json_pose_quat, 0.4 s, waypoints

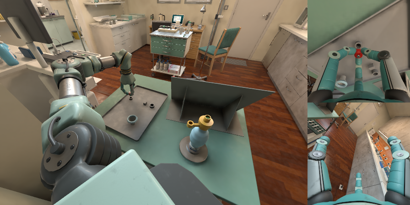R 295 -499 235, 90 43 -7, 42 -83 37, 142, tips 0 -82 147, 71 41 147, -71 41 147. L 361 653 62, 0 0 -100, 91 41 0, 15, tips 0 15 146, 13 -8 146, -13 -8 146. Base. Head 50 42. Camera 77 65 547, 48 57 -67, 77 -64 0
{"right": {"position": [0.295, -0.499, 0.235], "rotation": [0.021, -0.671, -0.293, -0.681], "gripper": 0.142, "thumb": [0.000, -0.082, 0.147], "index": [0.071, 0.041, 0.147], "middle": [-0.071, 0.041, 0.147]}, "left": {"position": [0.361, 0.653, 0.062], "rotation": [0.001, 0.542, 0.841, 0.001], "gripper": 0.015, "thumb": [0.000, 0.015, 0.146], "index": [0.013, -0.008, 0.146], "middle": [-0.013, -0.008, 0.146]}, "base": [0.000, 0.000, 0.000], "head": [0.872, 0.734]}

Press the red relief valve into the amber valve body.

{"right": {"position": [0.295, -0.500, 0.235], "rotation": [0.022, -0.671, -0.293, -0.681]}, "left": {"position": [0.376, 0.518, 0.174], "rotation": [0.038, 0.554, 0.829, 0.058], "gripper": 0.000, "thumb": [0.000, -0.005, 0.135], "index": [-0.011, 0.006, 0.128], "middle": [0.011, 0.006, 0.129]}, "head": [0.870, 0.734]}
